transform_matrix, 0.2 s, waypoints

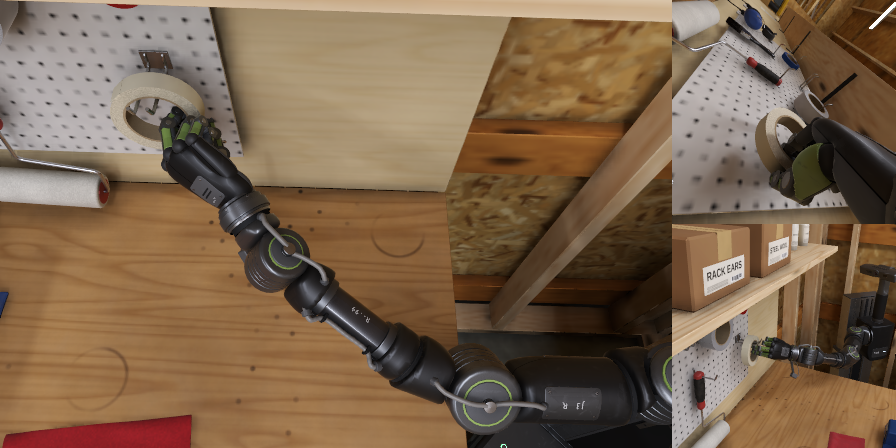R 314 -799 267, -64 -77 0, 66 -55 50, 17, tips 16 34 112, 24 66 113, 7 69 114, -12 48 55, -26 46 51. Camera 488 -360 806, -34 -34 -88, -73 69 2
matrix: 0.384 0.663 -0.643 0.314 -0.325 -0.555 -0.766 -0.799 -0.865 0.503 0.003 0.267; gripper: 0.017; thumb: 0.016 0.034 0.112; index: 0.024 0.066 0.113; middle: 0.007 0.069 0.114; ring: -0.012 0.048 0.055; little: -0.026 0.046 0.051

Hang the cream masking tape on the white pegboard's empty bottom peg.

matrix: 0.383 0.664 -0.642 0.315 -0.325 -0.554 -0.766 -0.797 -0.865 0.502 0.003 0.267; gripper: 0.021; thumb: 0.016 0.030 0.113; index: 0.024 0.071 0.114; middle: 0.007 0.072 0.114; ring: -0.012 0.047 0.055; little: -0.026 0.045 0.051
